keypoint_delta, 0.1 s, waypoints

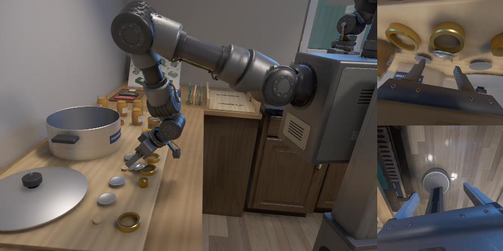R 605 172 1009, 0 100 0, 99 0 16, 110. L -160 454 783, -62 75 24, -34 2 -94, 70. Base. Camera 508, 2 37 93, 100 -7 0

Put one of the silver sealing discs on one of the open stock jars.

R500500500 L499521500500501501501501501 B500500500
